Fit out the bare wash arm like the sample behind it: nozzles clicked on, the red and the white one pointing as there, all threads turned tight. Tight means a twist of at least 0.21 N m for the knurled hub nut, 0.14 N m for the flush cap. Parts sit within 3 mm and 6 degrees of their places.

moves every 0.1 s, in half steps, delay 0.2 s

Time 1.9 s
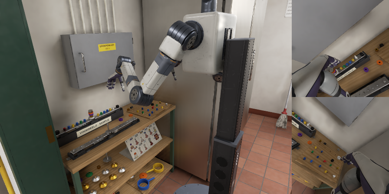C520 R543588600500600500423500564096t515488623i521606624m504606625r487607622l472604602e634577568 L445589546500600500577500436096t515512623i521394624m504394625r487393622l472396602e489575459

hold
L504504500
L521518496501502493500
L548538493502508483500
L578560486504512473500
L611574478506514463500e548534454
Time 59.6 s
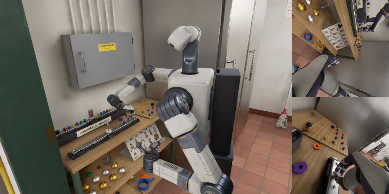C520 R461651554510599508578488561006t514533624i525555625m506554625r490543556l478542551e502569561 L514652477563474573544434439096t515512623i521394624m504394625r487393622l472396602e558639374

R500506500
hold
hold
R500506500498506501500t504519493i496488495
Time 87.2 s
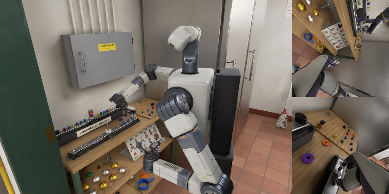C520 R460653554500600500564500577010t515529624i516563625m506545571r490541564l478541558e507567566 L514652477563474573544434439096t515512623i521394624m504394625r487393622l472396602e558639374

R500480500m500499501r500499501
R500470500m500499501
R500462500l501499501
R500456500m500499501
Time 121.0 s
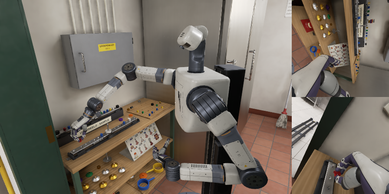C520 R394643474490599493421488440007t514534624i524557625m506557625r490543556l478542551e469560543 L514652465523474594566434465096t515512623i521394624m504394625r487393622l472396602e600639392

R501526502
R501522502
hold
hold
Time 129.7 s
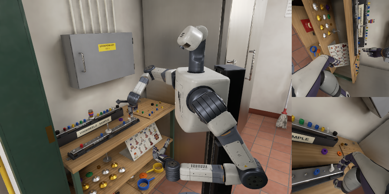C520 R467643550498599512489488599032t515523624i524571625m506571625r490540566l479539560e508573587 L514652465523474594566434466096t515512623i521394624m504394625r487393622l472396602e600639392

R547512550500540500500
R547514552502540499500
R547514550502540499500
R548512549500540500500
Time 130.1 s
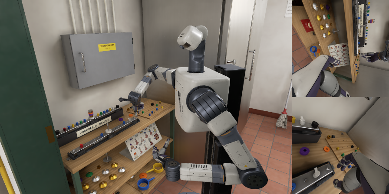C520 R477646560502599512518488598032t515523624i524571625m506571625r490540566l479539560e517572591 L514652465523474594566434465096t515512623i521394624m504394625r487393622l472396602e600639392

R547512550500540500500
R547512550500538500500
R547512550500538500500
R546512548500540500500
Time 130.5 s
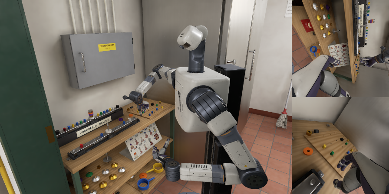C520 R487649570505599511545488589032t515523624i524571625m506571625r490540566l479539560e527572594 L514652465523474594566434466096t515512623i521394624m504394625r487393622l472396602e600639392

R546512548500538500500
R537510537500530500500
R524506524500520500500
R510502511
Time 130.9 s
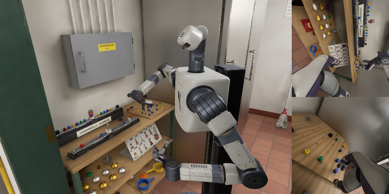C520 R497651580508599509567488573032t515523624i524571625m506571625r490540566l479539560e537570596 L514652465523474594566434465096t515512623i521394624m504394625r487393622l472396602e600639392

hold
hold
R502516499t500504500i500496500m501495500
R502530499t500505500
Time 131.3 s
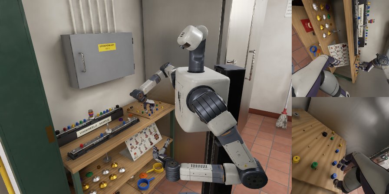C520 R499652582508599508572488569032t515523624i524571625m506571625r490540566l479539560e539570596 L514652465523474594566434465096t515512623i521394624m504394625r487393622l472396602e600639392

R500532500i500496500m500495500
R500522500t500504500i500495500m500495500
R500512500t500504500m500495500
Rt500504500i500495500m500495500
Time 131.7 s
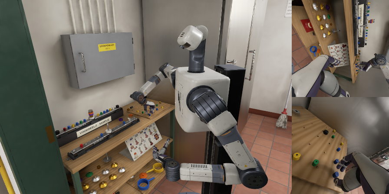C520 R499657582508599508571488569023t515528624i524566625m506565625r490540566l479539560e536571596 L514652465523474594566434466096t515512623i521394624m504394625r487393622l472396602e600639392

Rt500504500i500495500m500495500
Rt500504500i500495500m500495500
Rt500504500i500495500m500495500
Rt500501500i500499500m500499500
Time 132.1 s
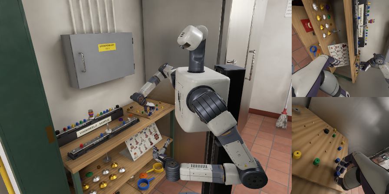C520 R499658582508599509571488569012t515533624i524560625m506559625r490540566l479539560e536571596 L514652465523474594566434465096t515512623i521394624m504394625r487393622l472396602e600639392

Rt500506498i499498499m500497498r500500499l500500499
Rt501512496i499495498m499495497r500500497l501500497
Rt501515495i499493497m499493496
Rr500500497l501501497
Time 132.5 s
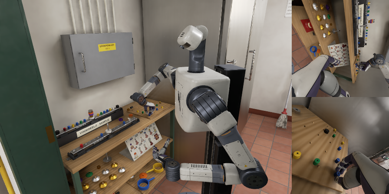C520 R499658582508599509571488569009t515533624i524559626m507557625r490540565l479539559e536571596 L514652465523474594566434465096t515512623i521394624m504394625r487393622l472396602e600639392

Ri499493498r500500497l501500497
Rm500494498r500500497l500500498
Rr500500497l500500498
R500494500
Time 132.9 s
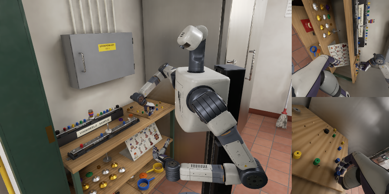C520 R499658582508599509571488569007t515535624i524558625m506557625r491540561l479539555e536571596 L514652465523474594566434465096t515512623i521394624m504394625r487393622l472396602e600639392

R500484500t502513496i498493497r500501497l500501498
R495474496
R489468488500496500500
R471468470500486500500r499501499l500501499
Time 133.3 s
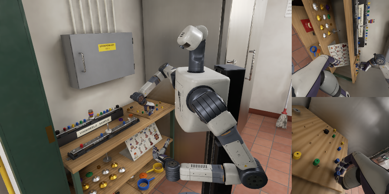C520 R499656582508599508571488569007t515535624i524558625m506556625r491540558l479540553e537571596 L514652465523474594566434465096t515512623i521394624m504394625r487393622l472396602e600639392

R447470446500476500500
R429472429500470500500
R422474419499466498500r500501499l500501499e401502475
R422478419500466500500e398502465
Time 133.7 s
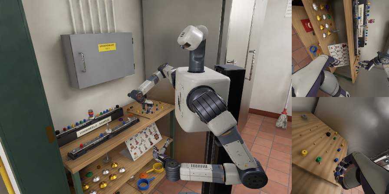C520 R491649574507599509563488577007t515535624i524558625m506556625r490541557l478541552e527572594 L514652465523475594566434466096t515512623i521394624m504394625r487393622l472396602e600639392

R422478419500464500500e400498460
R423480418500464500500e401490453
R422478419500464500500e399468445
R419478418500464500500e403450436
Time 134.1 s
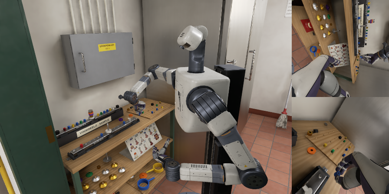C520 R475644557505599511541488590007t515535624i524558625m506556625r490542556l478542551e507571586 L514652465523474594566434465096t515512623i521394624m504394625r487393622l472396602e600639392

R420478420500466500500e412456431
R422478419500466500500e422456428 Le500502500
R422476419500464500500e430462426
R420476420498464501500e441470430
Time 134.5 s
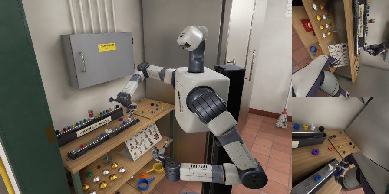C520 R459640541503599512518487598007t515535624i524558625m506556625r490542556l478542551e488562572 L514653465523474594566434465096t515512623i521394624m504394625r487393622l472396602e600640392

R422480419498464501500
R422478419498464501500
R422478419500464500500
R423484423501466502500
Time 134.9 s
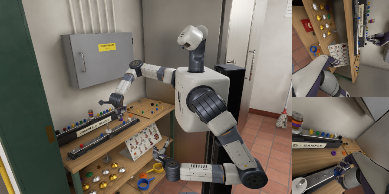C520 R442635524500599512492488599007t515535624i524558625m506556625r490542556l478542551e477557557 L514652465523474594566434465096t515512623i521394624m504394625r487393622l472396602e600639392

R429498429499468503500
R432514430498470501500
R429528429500468500500
R426534424500466500500
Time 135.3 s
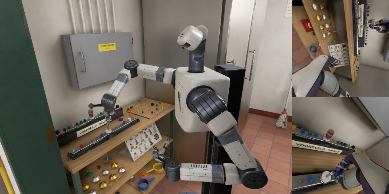C520 R427633508496599512469488594007t515535624i524558625m506556625r490542556l478542551e470557544 L514652465523474594566434465096t515512623i521394624m504394625r487393622l472396602e600639392

R425538422498466501500
R427536425499466503500
R433536433499470503500
R441530443498474501500
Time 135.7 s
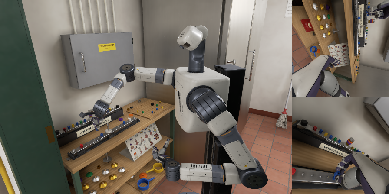C520 R409641490494599510445488582007t515535624i524558625m506556625r490542556l478542551e465562529 L514652465523474594566434465096t515512623i521394624m504394625r487393622l472396602e600639392

R450526452498478501500
R467518468499484503500
R486508487
R497502499
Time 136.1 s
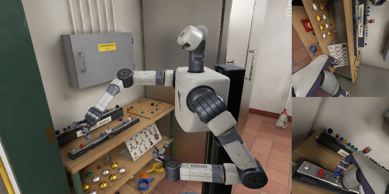C520 R400646480493599509433488573007t515535624i524558625m506556625r490542556l478542551e463567519 L514652465523474594566434465096t515512623i521394624m504394625r487393622l472396602e600639392

R501500502500500500500
hold
hold
R501514502t502516494i498491497m500493497r500501500
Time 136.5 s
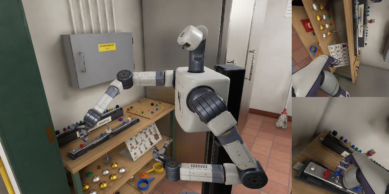C520 R399646479492599509432488572007t515535624i524558625m506556625r490542556l478542551e463567519 L514652465523474594566434466096t515512623i521394624m504394625r487393622l472396602e600639392

R502526504t502519493i498490496m500492496
R502528504t502520493i498489496
R499518503499500498500t502519493
R499514503495500494500
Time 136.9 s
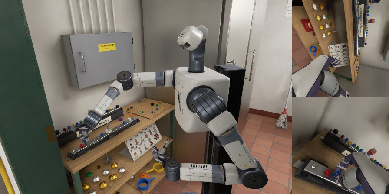C520 R399650480492599509432488572007t515535624i524558625m507556625r490543556l478542551e463569519 L514652465523474594566434466096t515512623i521394624m504394625r487393622l472396602e600639392

R499514503488500490500
R497516504486500487500
R497518504489500488500
R501516502503500501500
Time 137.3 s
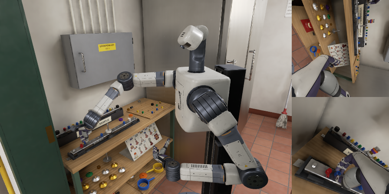C520 R399652480497600503431496573006t515536624i524558625m507556625r490543556l478542551e463570521 L514652465523475594567434465096t515512623i521394624m504394625r487393622l472396602e600639392

R505516497517500516500
R510518493526500525500e497518463
R507518492525500523500e499530469
R502518499507500505500e502532499
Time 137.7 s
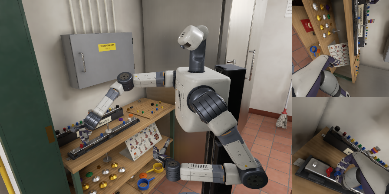C520 R399652479489599511432485572006t515535624i524557625m507556625r490543556l478542551e463571518 L514652465523474594567434465096t515512623i521394624m504394625r487393622l472396602e600639392

R497516506485500485500
R492514511475500475500
R491512509477500478500t504519493i497489496
R497514504495500494500
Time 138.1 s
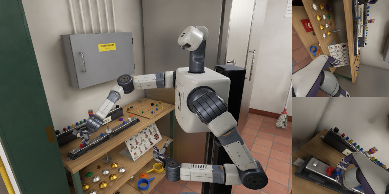C520 R399653480493600507432490572006t514536624i524557625m507557625r490543556l478542551e463574520 L514652465523474594567434465096t515512623i521394624m504394625r487393622l472396602e600640392

R504514498511500508500
R504510498512500510500
R502504499
R500500500
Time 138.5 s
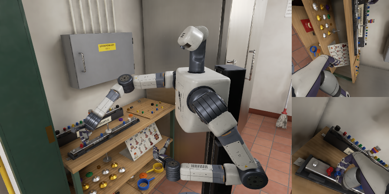C520 R399653480492599508432489572006t515535624i524557625m507556625r490543556l478542551e463574520 L514652465523474594567434465096t515512623i521394624m504394625r487393622l472396602e600640392

R498498501
hold
hold
R500498500
Rt505521492i497488495m499491496
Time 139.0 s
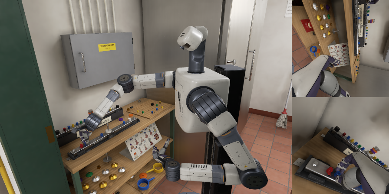C520 R399653480492599508432489572007t515535624i524558625m507557625r490543556l478542551e463574520 L514652465523474594566434465096t515512623i521394624m504394625r487393622l472396602e600640392

R499506503t505522491m499490495
R500512504t505523491
R499516507
R497520508
R497520508
hold
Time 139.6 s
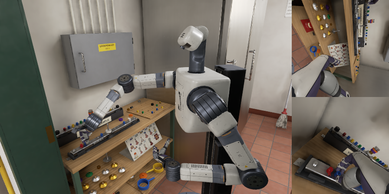C520 R399653480491599508432488572006t515535624i523557625m507556624r490543556l478542551e463574520 L514652465523474594567434465096t515512623i521394624m504394625r487393622l472396602e600639392

R498516505
R500510504
R499506503
R499502503
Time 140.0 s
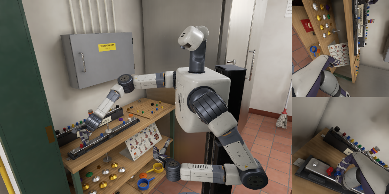C520 R399653480491599508432488572006t515535624i523557625m507556624r490543556l478542551e463574520 L514652465523474594567434465096t515512623i521394624m504394625r487393622l472396602e600640392

hold
R501502502
R501502502
hold
hold
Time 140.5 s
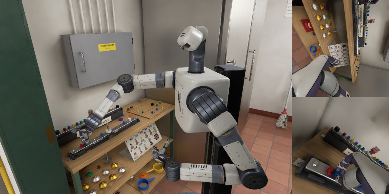C520 R399653480492599508432488572006t515535624i523558625m507556625r490543556l478542551e463574520 L514652465523474594566434465096t515512623i521394624m504394625r487393622l472396602e600640392

Rt503512496i499493498m499495498
R500500500t500499500i500499500m500499500
R499498498t500498500i500502500m500502500
R499494498t500496500i499504500m501504500
R499480498t500490500i500511500m500512500r500499502l500499501
R499464503t500489500i500512499m500515499r500498504l501497503
R511466521500504500500t500493500i500507500m500510500r500499503l500499504
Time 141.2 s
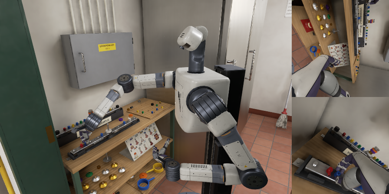C520 R399652480492599508432488572014t515532624i523561625m507560625r490543556l478542551e463573521 L514652465523474594566434465096t515512623i521394624m504394625r487393622l472396602e600640392

R527474542500506500500i500502500m500503500r500499506l500499503
R541474569500510500500l500501504
R551468584500512500500r500499505l501499504
R557464592500514500500r500500502l501499504
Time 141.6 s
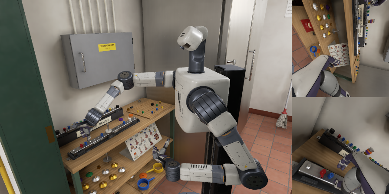C520 R402645486492599509434488574033t515523624i523570625m507571625r490541562l478540555e465568530 L514652465523474594566434465096t515512623i521394624m504394625r487393622l472396602e600640392

R558464594502514499500r500500502
R558466594502514499500
R555466593501512497500
R553476588499512498500
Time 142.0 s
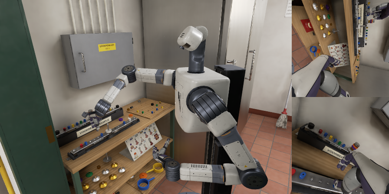C520 R414638505492599510441487580033t515523624i523570625m507571625r490540566l479539559e471561549 L514652465523474594566434465096t515512623i521394624m504394625r487393622l472396602e600640392

R550488582500512500500
R553504585500512500500
R554516591502514499500
R557522596502514499500
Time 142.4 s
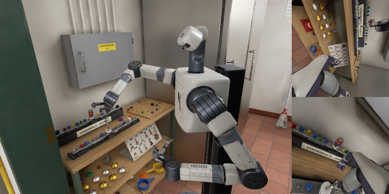C520 R425634523493599510448488585033t515523624i523570625m507571625r490540566l479539560e482559565 L514652465523474594566434465096t515512623i521394624m504394625r487393622l472396602e600640392

R560524597499514498500
R560522597499514498500
R559522596500514500500
R559522596500514500500
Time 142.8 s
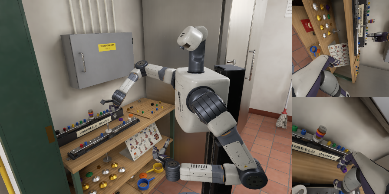C520 R437638543495599510457488590033t515523624i523570625m507571625r490540566l479539560e496562579 L514652465523474594566434466096t515512623i521394624m504394625r487393622l472396602e600640392

R559522596502514499500e584510549
R559522596502514499500e588518544
R559522596500514500500e596524540
R559524596500514500500
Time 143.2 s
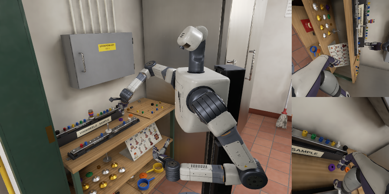C520 R449643563496599511466488593033t515523624i523570625m507571625r490540566l479539560e514565590 L514652465523475594566434465096t515512623i521394624m504394625r487393622l472396602e600639392

R560522597500514500500
R559522596500512500500
R558520594500512500500
R550518582502512499500
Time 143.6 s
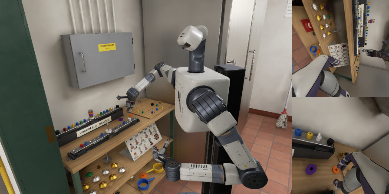C520 R462647583497599511476488596033t515523624i523570625m507571625r490540566l479539560e535569596 L514652465523475594566434466096t515512623i521394624m504394625r487393622l472396602e600639392

R542516568503510501500
R530512548501508502500
R520508535
R509502518
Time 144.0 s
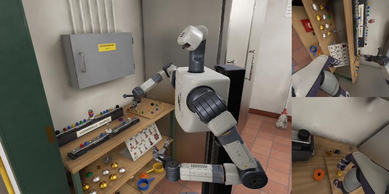C520 R471651599498599512483488598033t515523624i523570625m507571625r490540566l479539560e547571597 L514652465523475594566434466096t515512623i521394624m504394625r487393622l472396602e600639392

R504500507
hold
hold
R500516500t500504500i500496500m500496500
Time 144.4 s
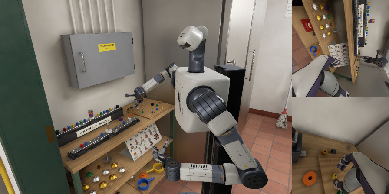C520 R473652602498599512484488598033t515523624i523570625m507571625r490540566l479539560e549571597 L514652465523474594566434465096t515512623i521394624m504394625r487393622l472396602e600639392

R503532501
R503532501i500496500m500496500
R503522501t500503500i500496500m500496500
R500512500t500503500i500496500m500496500
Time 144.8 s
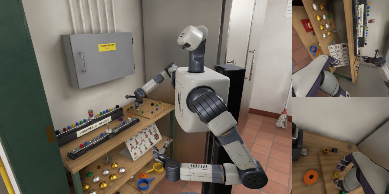C520 R474656603498599512484488598025t515526624i523566625m507567625r490540566l479539560e547571597 L514652465523474594566434466096t515512623i521394624m504394625r487393622l472396602e600639392

Rt500503500i500496500m500496500
Rt500503500i500495500m500496500
Rt500503500i500495500m500496500
Rt500503500i500495500m500496500
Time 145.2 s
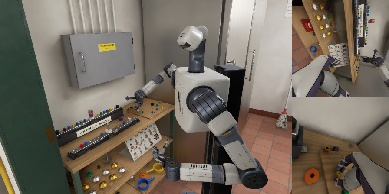C520 R474658603498599512484488598017t515530624i523561625m507562625r490540566l479539560e546571597 L514652465523474594566434465096t515512623i521394624m504394625r487393622l472396602e600639392

Rt500503500i500495500m500496500
Rt500504500i500498500m500495500
Rt500499500m499500500
Rt501505499i499496499m499498499r500500499l500500499
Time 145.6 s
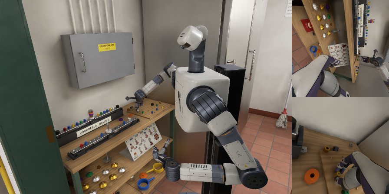C520 R474658603498599512484488598010t515532624i524557626m507558626r490540566l479539560e546571597 L514652465523474594566434465096t515512623i521394624m504394625r487393622l472396602e600639392

Rt501509497i499494498m499496498r500500497l500500497
Rt501510497m500496498l501500497
Rt501510497i499493498m500495498r500500497
Rr500500497l501501497
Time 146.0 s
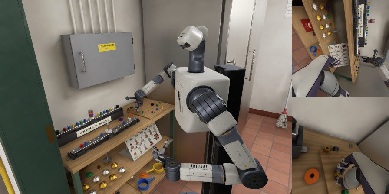C520 R474658603498599512484488598008t515533624i524556626m506557625r490540564l479539557e546571597 L514652465523474594566434465096t515512623i521394624m504394625r487393622l472396602e600639392

R500494500
R500484500r500500497l500500498
R497474495t501510497r500500497l500500498
R492468484
